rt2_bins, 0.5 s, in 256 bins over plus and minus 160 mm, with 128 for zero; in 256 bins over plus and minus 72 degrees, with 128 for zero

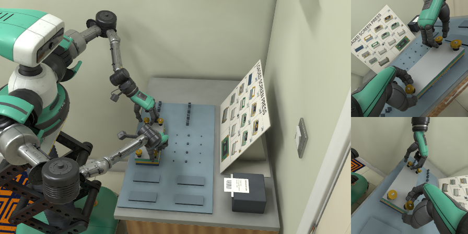R 480 -37 70, -1 -2 -100, 4 100 -2, 33, tips 15 23 124, 24 71 126, 6 71 126, -10 40 66, -22 39 60. L 418 152 71, -1 -1 -100, -98 18 1, 33, tips 15 -23 125, 24 -71 126, 7 -71 125, -10 -40 66, -21 -39 60. Base. Camera 680 -966 1080, -9 75 -66, 99 10 -2

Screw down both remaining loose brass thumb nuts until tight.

0 129 128 127 128 128 195 166 128 128 128 128 128 128 128 128 128 128 128 128 128 128 128 128 128 127 128 127 196 167 128 128 128 128 128 128 128 128 128 128 128 128 128 128 128 128 128 128
